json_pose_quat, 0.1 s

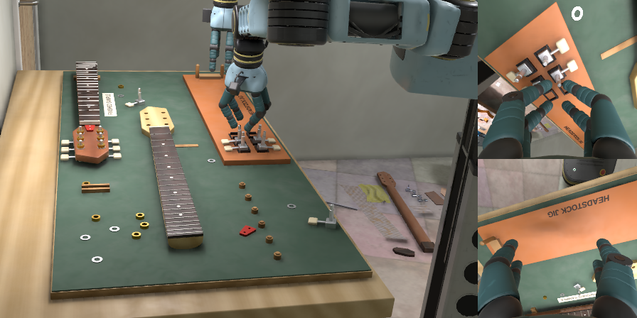R 514 -235 125, 0 0 -100, -9 100 0, 112, tips 19 -66 131, 19 66 131, -19 66 131, -19 -66 131. L 420 42 75, 1 -17 -98, 98 -19 4, 15, tips 19 15 131, 19 -15 131, -19 -15 131, -19 15 131. Base. Camera 288 1394 574, 9 -91 -40, -99 -13 7
{"right": {"position": [0.514, -0.235, 0.125], "rotation": [0.000, -0.045, 0.999, 0.000], "gripper": 0.112, "thumb": [0.019, -0.066, 0.131], "index": [0.019, 0.066, 0.131], "middle": [-0.019, 0.066, 0.131], "ring": [-0.019, -0.066, 0.131]}, "left": {"position": [0.420, 0.042, 0.075], "rotation": [0.070, 0.770, 0.632, -0.051], "gripper": 0.015, "thumb": [0.019, 0.015, 0.131], "index": [0.019, -0.015, 0.131], "middle": [-0.019, -0.015, 0.131], "ring": [-0.019, 0.015, 0.131]}, "base": [0.000, 0.000, 0.000]}

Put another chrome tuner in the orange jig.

{"right": {"position": [0.513, -0.234, 0.125], "rotation": [0.000, -0.045, 0.999, -0.001]}, "left": {"position": [0.420, 0.042, 0.106], "thumb": [0.019, 0.015, 0.132]}}
